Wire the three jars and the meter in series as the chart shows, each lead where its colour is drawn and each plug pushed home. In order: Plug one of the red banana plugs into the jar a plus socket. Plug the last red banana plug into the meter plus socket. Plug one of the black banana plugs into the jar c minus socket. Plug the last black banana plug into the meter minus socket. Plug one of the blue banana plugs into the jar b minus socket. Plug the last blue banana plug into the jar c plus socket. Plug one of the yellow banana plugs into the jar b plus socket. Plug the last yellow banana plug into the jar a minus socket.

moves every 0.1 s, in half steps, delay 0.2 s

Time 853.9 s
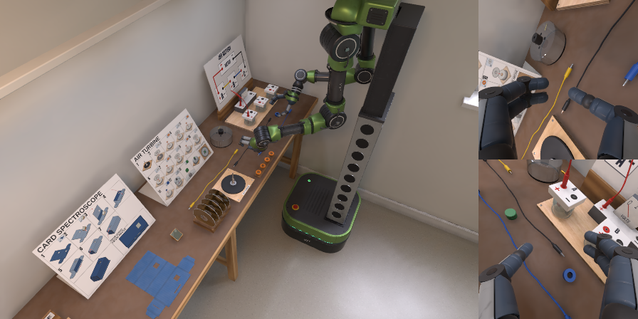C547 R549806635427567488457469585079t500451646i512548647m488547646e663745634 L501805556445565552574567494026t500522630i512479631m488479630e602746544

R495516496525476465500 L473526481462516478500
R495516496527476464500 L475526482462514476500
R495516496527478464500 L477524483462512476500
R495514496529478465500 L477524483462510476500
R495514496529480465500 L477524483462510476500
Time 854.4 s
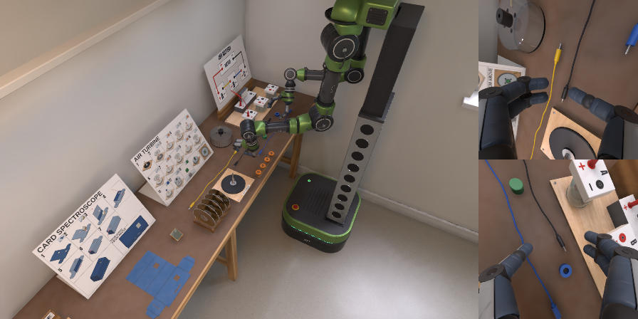C547 R548811634449585491435469570079t500451646i512548647m488547646e650746638 L495812551463585537581549469026t500522630i512479631m488479630e588746542

R495514496529482465500 L478522486465510475500
R495512496530484463500 L480520486466510474500
R497512497528486462500 L480520486467508472500
R497516497521488463500 L483524490469506471500
R499528497508492464500 L490530493472504470500
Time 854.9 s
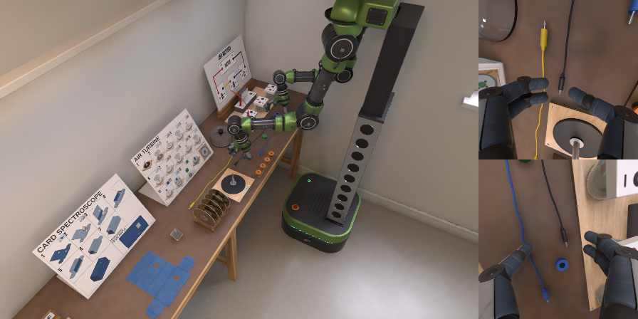C547 R547814633473596505420475554079t500451646i512548647m488547646e634745639 L491818548481597515585524454026t500522630i512479631m488479630e571744543

R501532498498496471500 L496532498478502475500
R502526501495498482500 L503524499
R504514502 L504512500
L504504500499500497500
hold
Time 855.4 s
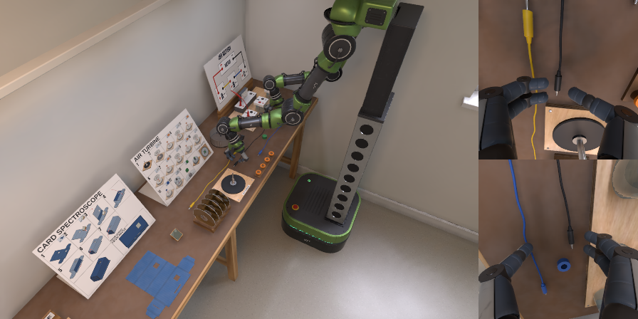C547 R547820633491599506414489550079t500451646i512548647m488547646e622743639 L489824546497600501587504450026t500522630i512479631m488479630e558739546

hold
hold
hold
hold
hold
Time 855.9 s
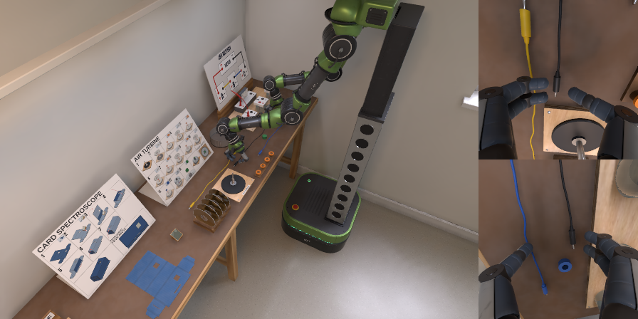C547 R547820633491599506414489550079t500451646i512548647m488547646e622743639 L490824546497600502587503450026t500522630i512479631m488479630e557739546

L504496502
hold
hold
hold
R501508503497496497500t500503500i500497500m500496500 L500506500
R500516504496494494500t500505498i500495498m500495497 L496514498t500497499i500502499m500502499
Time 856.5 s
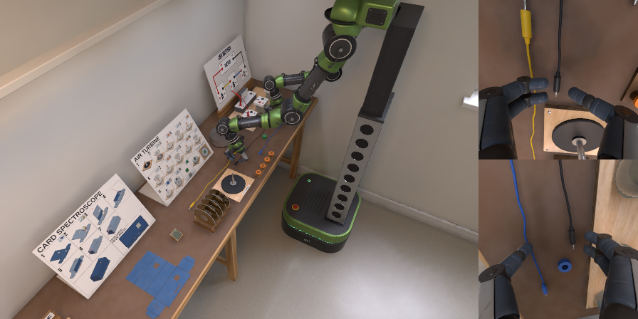C547 R547820633491599506414489550079t500451646i512548647m488547646e622743639 L490824546497600502587503450026t500522630i512479631m488479630e557739546

R498522505495490491500t500505498m500494497 L495520498t500499500i500501500m500500501
R498524505494490489500t500505495i500495495m500496496 L494520499t500498499i500502500m500501500
R498524505494490489500t500504500i500497500m500498500 L498522499499498502500t500500501i500501500
R502522505493490490500t500502497i500497496m500498496 L500522500
R511516500496492494500t500504493i500496493m500496493
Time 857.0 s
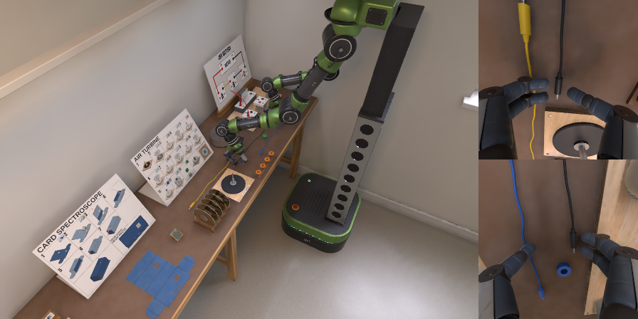C547 R547824634496600502411496546065t500458642i512541643m488540643e615741639 L488827546497600502587503450024t500521629i512480630m488480631e554738546

R520508494t500503493 L502506501
R526502490t500503495m500499497
R526496490t500503499i500498499m500498499 Lt500500499
R514486493502500505500t500507499i500495499m500495498
R497476497502502510500t500511497i500492498m500491497
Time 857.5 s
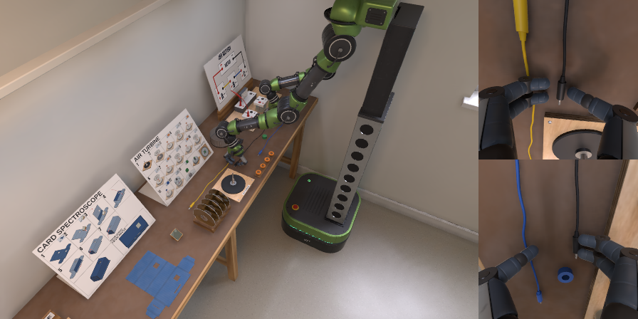C547 R549826633500600500409500542056t500463635i512536636m488536636e615741639 L488830546497600501587503451023t500521630i512481630m488480630e553737546

R479478502504502511500i500493498
R472486505505500509500t500506497i500495498m500495498
R474496504502498501500t500497497i500501496m500501497
R486502502500498496500t500499497i500502496m500499497
R497502503498500495500t500499498i500500497
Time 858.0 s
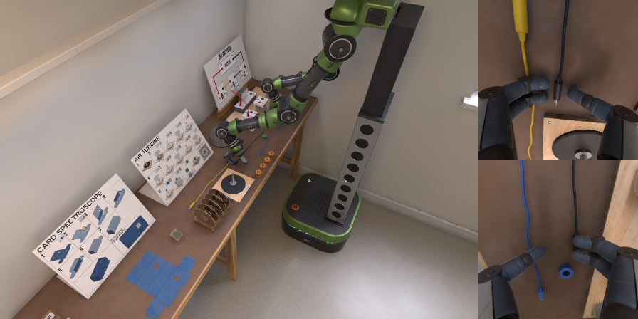C547 R547823633495600503410494543036t500474632i512528634m488527633e616741639 L488830546497600501587503451024t500521629i512481630m488480630e553737546

Ri500497499
hold
Rt500504500i500497500m500496500
Rt500505500i500495500m500495500
Rm500495500
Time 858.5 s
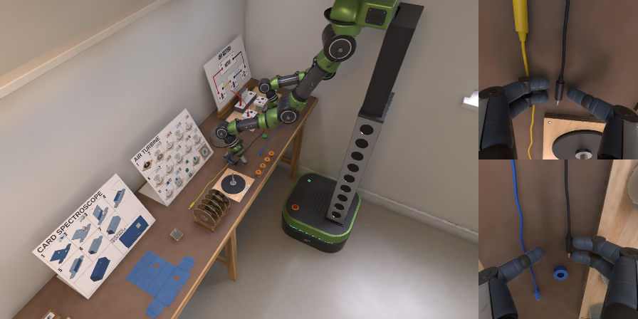C547 R546824633497600502409497542037t500473630i512527630m488527630e614740639 L488830546497600501587503451024t500521629i512481630m488480630e553737546

Rt500501499i500499500m500499500
Rt500504498i500497499m500497499
Rt500501500i500499500m500499500
Rt500503499i500498499m500498499
Rt500499501i500499501m500500501
hold
Ri500500501
hold
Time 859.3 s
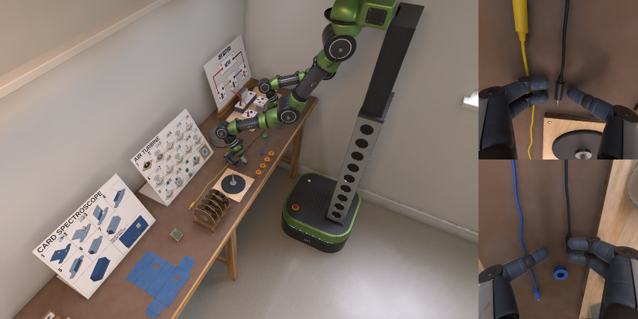C547 R546824633497600502409497542026t500478629i512521631m488521631e614740639 L488830546497600501587503451024t500521629i512481630m488480630e553737546

hold
hold
R502500501
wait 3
R516484498506506511500t500491500i500508500m500508500
R530472496509510519500t500496500i500504500m500504500
R532474497509508519500t500489502i500511502m500511502
Rt500484513i500516513m500516513
Rt500480516i500517514m500517514
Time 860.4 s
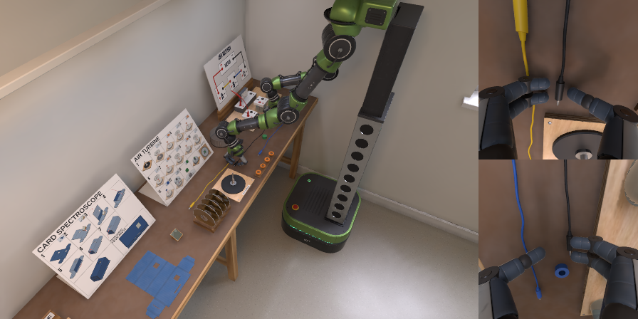C547 R548821633491599505411490545036t500473629i512526631m488526631e623743638 L488830546497600501587503451023t500521629i512481630m488480630e553737546

Rt500486511
Ri500507504m500507504
Rt500498501i500504502m500504502
hold
R504498500
